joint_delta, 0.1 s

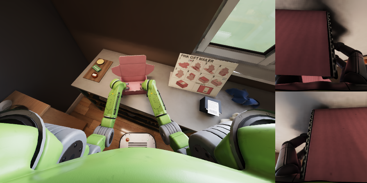R joints -18 -13 41 72 148 82 81, 576 -77 18, 54 2 -84, -6 100 -1, 5, tips 19 -16 129, 18 5 127, -18 5 129, -18 -16 128. L joints -10 -11 29 88 19 -89 -49, 564 143 25, 52 3 -85, -8 100 -1, 24, tips 18 21 128, 18 -19 128, -18 -15 129, -18 17 129. Torso joints 718. Base. Head 0 60. Camera 95 -1 748, 50 0 -87, 0 -100 0

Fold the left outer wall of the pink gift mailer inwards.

R507501485494519476507495t500515492i500484489m500477484r500520488 L506499501501502496496482t500499500i500511495m500513493r500497499 B500500500
